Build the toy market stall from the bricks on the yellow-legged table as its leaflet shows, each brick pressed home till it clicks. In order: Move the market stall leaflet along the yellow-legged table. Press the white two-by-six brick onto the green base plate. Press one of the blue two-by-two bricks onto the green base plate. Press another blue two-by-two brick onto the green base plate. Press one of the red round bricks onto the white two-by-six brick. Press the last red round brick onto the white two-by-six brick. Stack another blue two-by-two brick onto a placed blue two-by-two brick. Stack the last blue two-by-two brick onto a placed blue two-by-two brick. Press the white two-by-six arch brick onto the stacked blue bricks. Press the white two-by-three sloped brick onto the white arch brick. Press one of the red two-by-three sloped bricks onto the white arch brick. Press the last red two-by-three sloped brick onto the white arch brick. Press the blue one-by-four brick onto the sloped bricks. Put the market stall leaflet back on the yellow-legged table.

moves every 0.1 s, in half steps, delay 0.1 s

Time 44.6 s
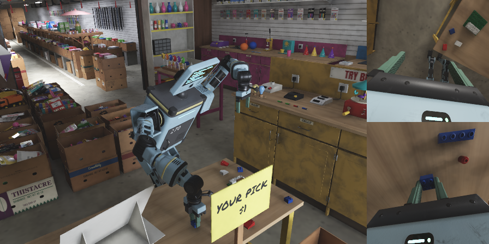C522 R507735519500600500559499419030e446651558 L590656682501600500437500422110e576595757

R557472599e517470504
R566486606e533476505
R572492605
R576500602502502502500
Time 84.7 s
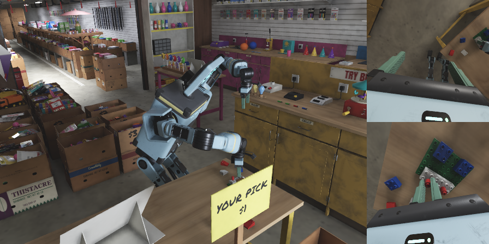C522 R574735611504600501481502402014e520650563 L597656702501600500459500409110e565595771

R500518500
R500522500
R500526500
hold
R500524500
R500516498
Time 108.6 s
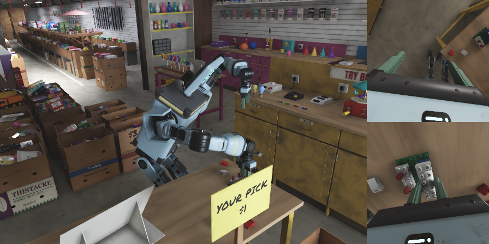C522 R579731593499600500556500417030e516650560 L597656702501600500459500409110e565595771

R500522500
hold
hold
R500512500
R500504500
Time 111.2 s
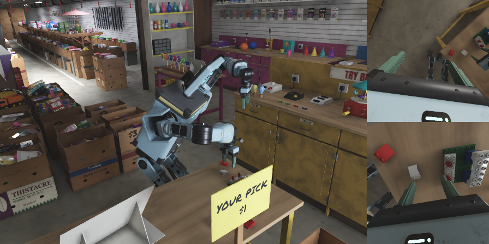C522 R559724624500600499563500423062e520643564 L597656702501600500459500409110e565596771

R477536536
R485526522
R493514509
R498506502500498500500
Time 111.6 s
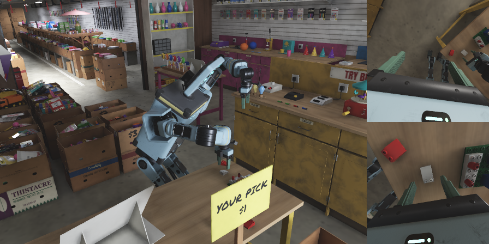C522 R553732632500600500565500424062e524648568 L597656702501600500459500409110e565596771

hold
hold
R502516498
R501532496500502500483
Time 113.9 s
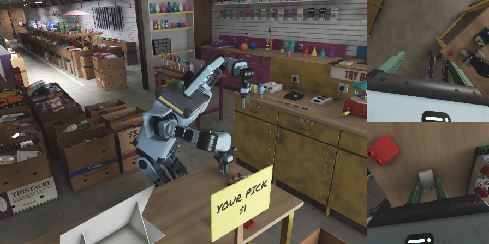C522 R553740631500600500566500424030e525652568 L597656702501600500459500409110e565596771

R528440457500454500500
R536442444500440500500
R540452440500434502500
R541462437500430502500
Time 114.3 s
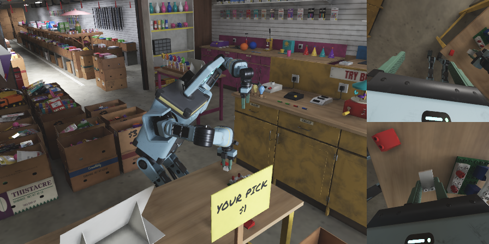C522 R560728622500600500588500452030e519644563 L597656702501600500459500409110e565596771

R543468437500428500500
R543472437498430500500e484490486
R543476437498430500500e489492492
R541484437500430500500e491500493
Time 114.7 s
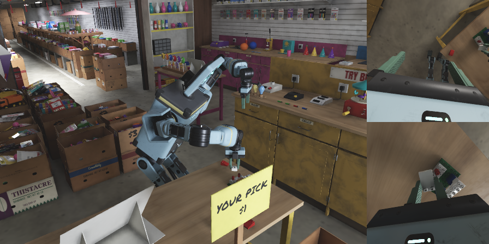C522 R569721608500600500600500502030e515643560 L597656702501600500459500409110e565595771

R540492442500434500500e493504495
R533500451500442500500
R526508460500454500500
R516514473500470500500
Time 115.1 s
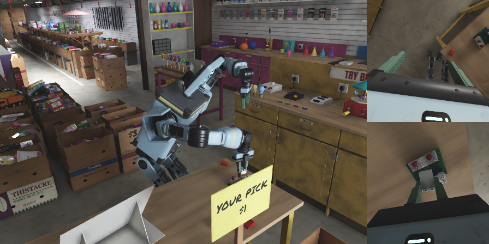C522 R577720596499600501589500546030e514645559 L597656702501600500459500409110e565596771

R510516486500484500500
R503512495
hold
R500500500498500498500
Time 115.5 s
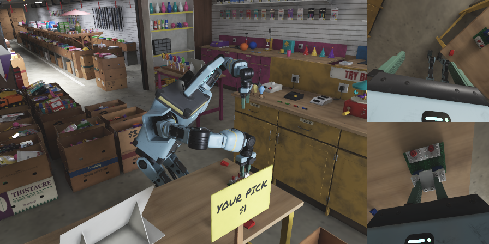C522 R579723594499600501583500555030e514646559 L597656702501600500459500409110e565596771

hold
R500500500500500500500
hold
R500508502
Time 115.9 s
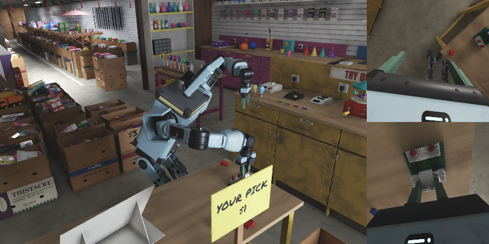C522 R579723594500600500583500555030e514646559 L597656702501600500459500409110e565596771

R502514502500498500500
R502516502
R500514500
R500514500
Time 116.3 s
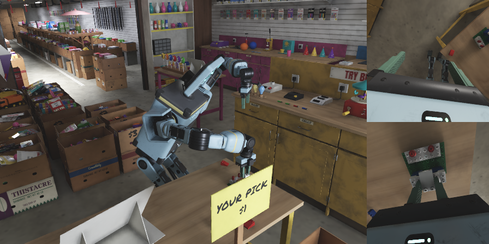C522 R579726594500600500583500556030e515648559 L597656702501600500459500409110e565596771

R500518500
R500522500
R500520500
hold
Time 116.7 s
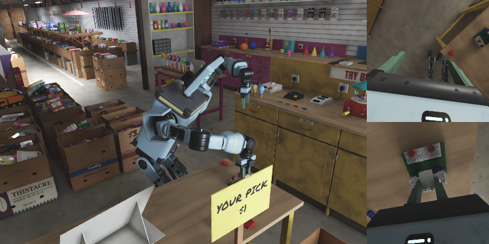C522 R579726594500600500583500556030e515648559 L597656702501600500459500409110e565596771

hold
R500510500
R498502500
R500500500
hold
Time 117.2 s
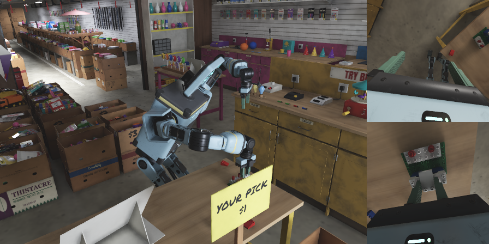C522 R579726594500600500583500556030e515648559 L598656702501600500459500409110e565596771

hold
hold
R500500500500500500515
hold
hold
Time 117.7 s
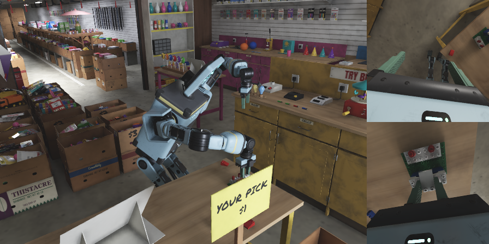C522 R579726594500600500583500556040e515648559 L597656702501600500459500409110e565596771

hold
R500498500
R498484500
R495470505500496500500
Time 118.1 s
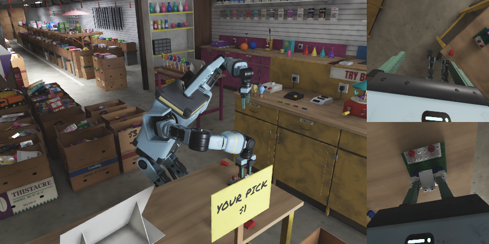C522 R579726594500600500583500556045e515648559 L597656702501600500459500409110e565596771

R479466523500474500500
R464472546498450500532e494474499
R454484561498436500500
R454498569500430502500
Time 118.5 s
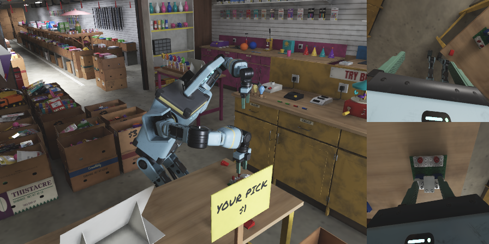C522 R572719603500600499561500579064e514643559 L597656702501600500459500409110e565595771

R456508571500430502500
R460510573500428500500
R467512576500428500500e528500522
R471516577500428502500e535500529
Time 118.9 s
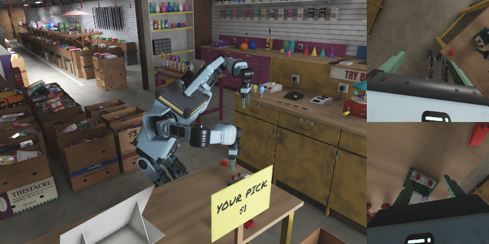C522 R564721618500600499511500599077e518644562 L597656702501600500459500409110e565595771

R475518578500428502500
R479520580500428500500
R484520581500430500500
R488520583500430500500
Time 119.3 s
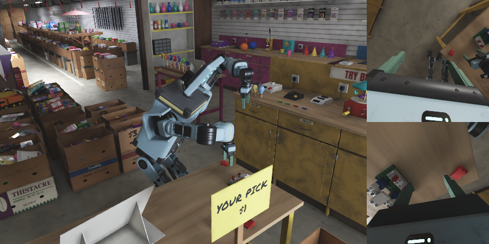C522 R559725636500600499459501591077e527646571 L597656702501600500459500409110e565595771

R492522582502430500500e547512562
R497524579502432502500
R500522569500442500500
R502518556500454500500
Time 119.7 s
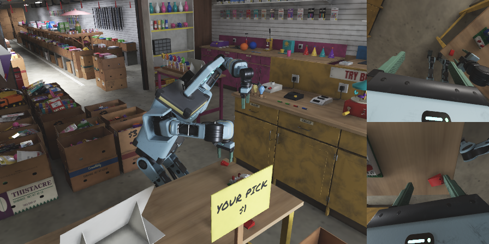C522 R558730652500600500420500560077e536649584 L597656702501600500459500409110e565595771

R502516538500470500500
R503512524500482500500
hold
R500502502502498500500
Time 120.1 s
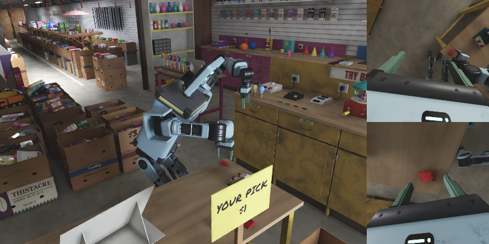C522 R558733658500600499411500547077e539651589 L597656702501600500459500409110e565595771

hold
hold
R502518500
R506536499500502500485
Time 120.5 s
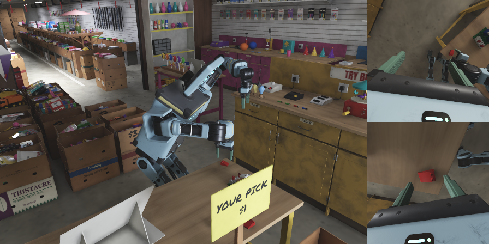C522 R559734658500600500411500546077e539652589 L597656702501600500459500409110e565595771

R504544499
R502542500
R502532500
R500518500
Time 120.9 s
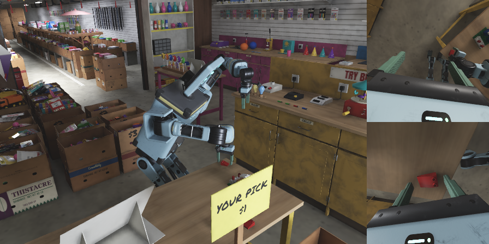C522 R559743658500600500412500547077e540658590 L597656702501600500459500409110e565595771

R500506500
hold
R500500498500500500460
R500500498500500500460
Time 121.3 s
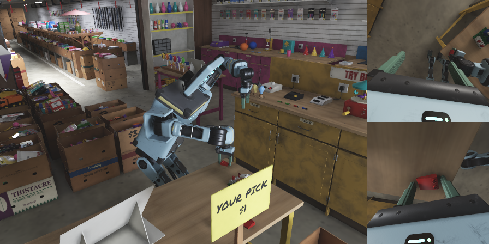C522 R559743658500600500412500547056e540659590 L597656702501600500459500409110e565595771

R500502500500500500460
R502502500500500500490
R500502500500500500490
R500502500500500500490
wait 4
R502486500500504500500
R505472495500510500500
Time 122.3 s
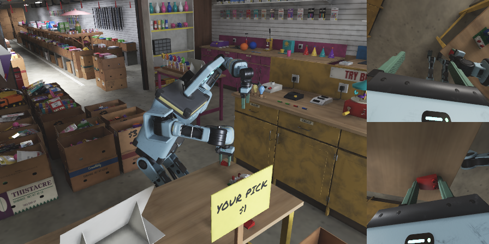C522 R559743658500600500412500547047e540658590 L597656702501600500459500409110e565596771

R514464488500528500500
R523466478500548500500
R530470471500562500500e491480483
R532476469500568500500e491482483
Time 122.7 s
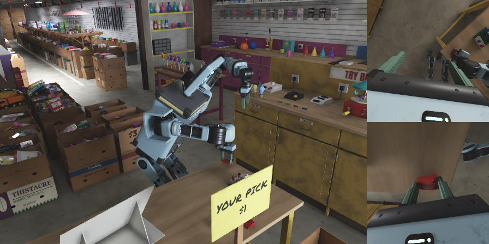C522 R563736655500600500427500569047e538654587 L597656702501600500459500409110e565596771

R532480469500570500500
R532482467500570500500
R529484465500570500500
R527486466500570500500
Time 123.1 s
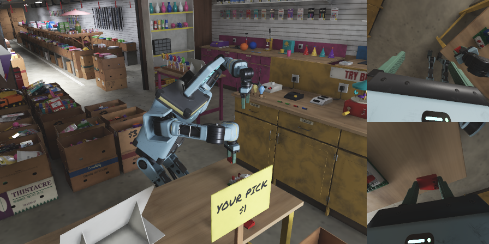C522 R570732648500600500472500596047e536652583 L597656702501600500459500409110e565596771

R527488464500570500500
R525488464500570500500e490488485
R523488464500570500500
R523490464500570500500
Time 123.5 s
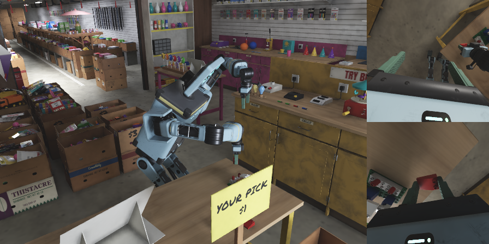C522 R576729640500600500524500597047e534650580 L597656702501600500459500409110e565595771

R521492463500570500500
R521490461500570498500
R519490461500570498500
R517492461500570500500e487492484
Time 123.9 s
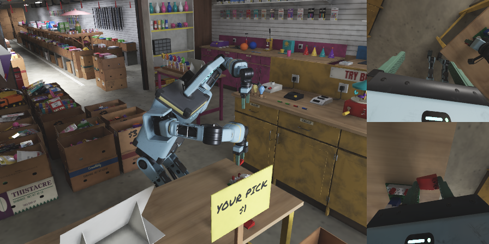C522 R580727632500600500570500571047e531650576 L597656702501600500459500409110e565595771

R517492461500570500500e490490487
R514492460500570500500e490492487
R512494458500570500500e488492486
R510494458500570500500
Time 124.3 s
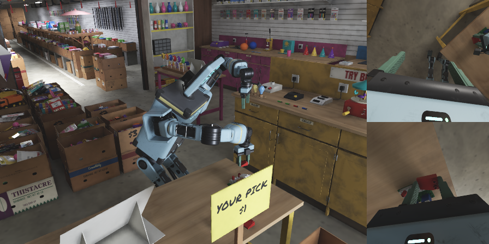C522 R583725623500600500597500526047e529648573 L597656702501600500459500409110e565596771

R512494458500570500500
R510496456500570500500
R508496456500570500500
R505496455500570500500
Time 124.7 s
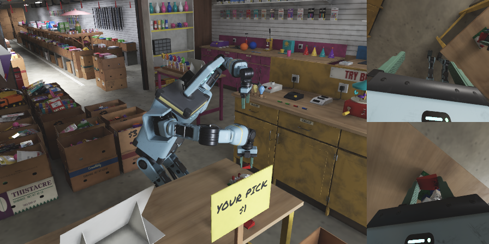C522 R585724615500600500598500480047e527648571 L597656702501600500459500409110e565596771

R506496457500568500500
R504498457500566500500e486494486
R503500463500556500500e488490490
R502500469500546500500
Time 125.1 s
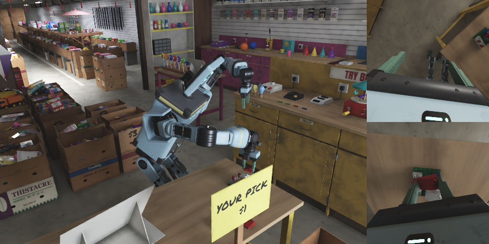C522 R586724605500600500575500434047e524647567 L597656702501600500459500409110e565596771

R501502480500532500500
R500504488500518500500
R499504496500508500500
hold
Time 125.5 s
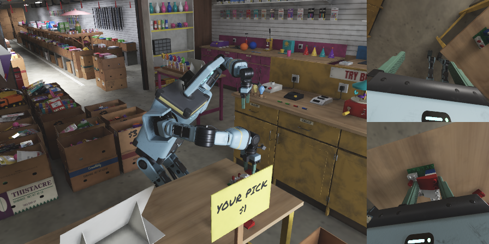C522 R587724600500600500556501417047e522647566 L597656702501600500459500409110e565596771

hold
hold
R493504495
R487508492498498500500
R491510493
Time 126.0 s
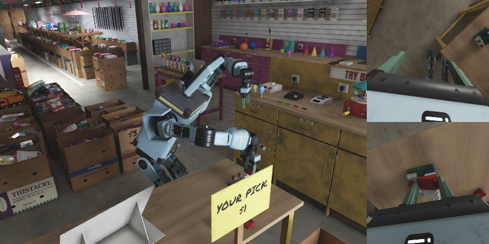C522 R586725600500600500556500417047e521647565 L597656702501600500459500409110e565596771

R497508496
R500510500
R500512500
R500514500
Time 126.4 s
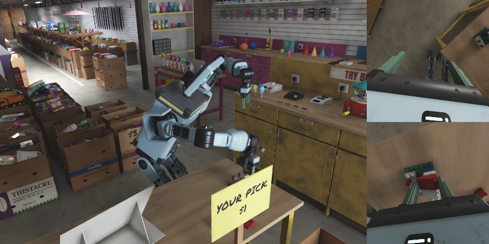C522 R585727599500600500556500417047e521648565 L597656702501600500459500409110e565596771

R500520500
R500524500
R500526500
R498528500
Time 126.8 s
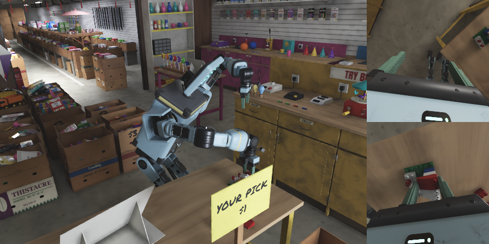C522 R585727599500600499556499417047e522648565 L597655702501600500459500409110e565595771

R498526500
R498518498
R498508498
R500506500
hold
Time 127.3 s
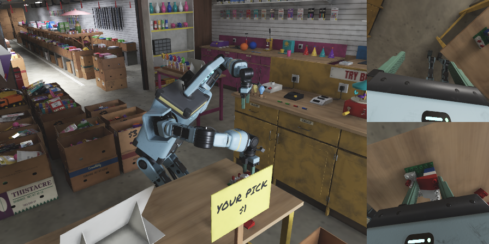C522 R585727599500600500556500417047e521648565 L597656702501600500459500409110e565596771

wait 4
R500512500
R500520500
R500524500
R500528500
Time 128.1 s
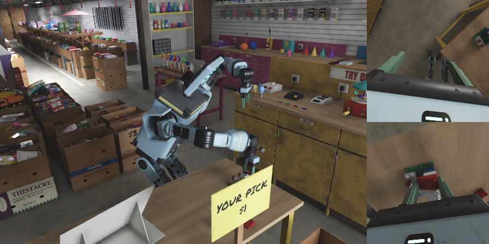C522 R585727599500600499556499417047e522648565 L597655702501600500459500409110e565595771

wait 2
R500518500
R500508500
R500506500
hold
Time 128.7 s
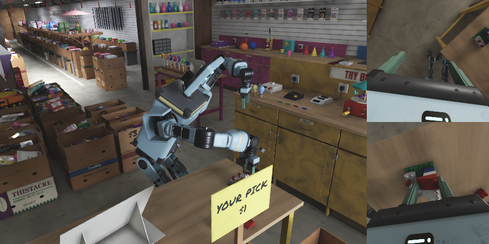C522 R585727599500600499556500417047e522648565 L598656702501600500459500409110e565596771

hold
hold
R500502500502500500510
R500502500502500500509
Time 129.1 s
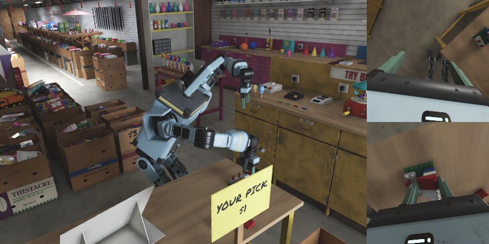C522 R585727599500600500556500417049e521648564 L597656702501600500459500409110e565596771

hold
hold
R500498500
R500484500
R502468498
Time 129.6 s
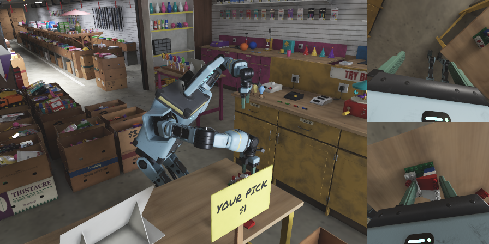C522 R585726599500600500556500417056e521648564 L597656702501600500459500409110e565596771

R509464491
R514472484
R510486488
hold
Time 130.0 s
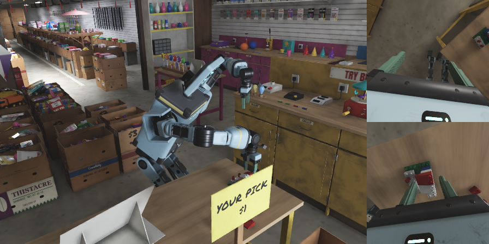C522 R587720597500600500556500417056e521646564 L597656702501600500459500409110e565596771

R500500500
R500500500498500500460
R500500500498500500460
R500500500500500500460
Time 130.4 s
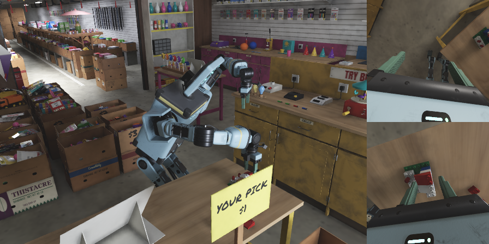C522 R587720597500600499556500417039e521646565 L597656702501600500459500409110e565596771

R500500498500500500461
hold
R500500500
hold
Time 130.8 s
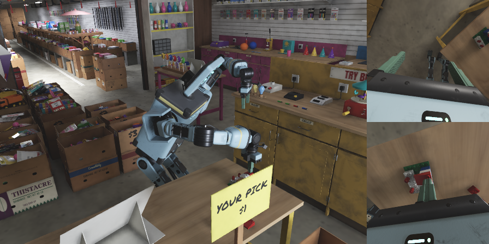C522 R587720597500600500556500417000e521646564 L597656702501600500459500409110e565596771

R500508500
R500514500
R500518500
R500514500
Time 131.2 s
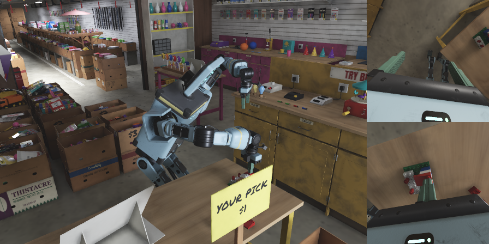C522 R587722597500600499556500417000e521646564 L597656702501600500459500409110e565596771

R500518500
R500520502
hold
R500514502
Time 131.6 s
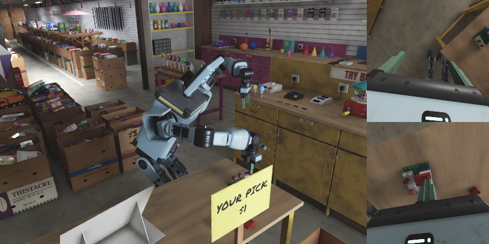C522 R587722597500600499556499417000e521647565 L597656702501600500459500409110e565596771

R500506500
R500496500
R500488502
R500484502e500486502
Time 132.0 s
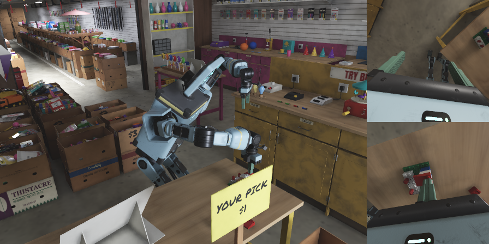C522 R587721597500600499556500417000e521646564 L598656702501600500459500409110e565596771

hold
hold
hold
hold
R500508498502502500500
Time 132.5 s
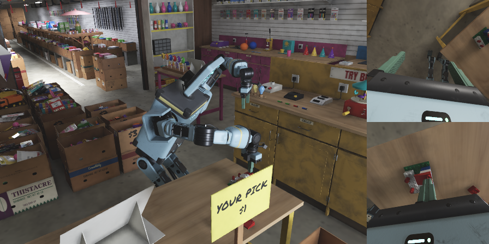C522 R587720597500600499556500417000e521645565 L597656702501600500459500409110e565596771

R500518498504502501500
R500522498
R502520500
R500524500
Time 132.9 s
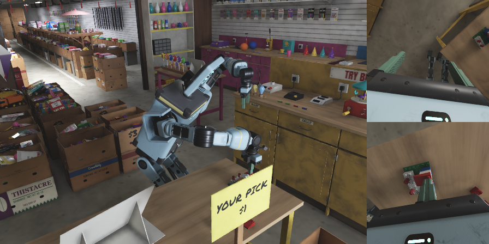C522 R587722597499600501555501417000e521647564 L597655702501600500459500409110e565595771

R500528500
R500532498
hold
hold
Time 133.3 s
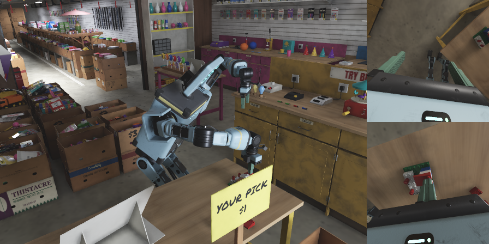C522 R587722597500600501555501417000e521647565 L597655702501600500459500409110e565596771

hold
R500522500
R500512500
R500504500
R500498500
R500490500
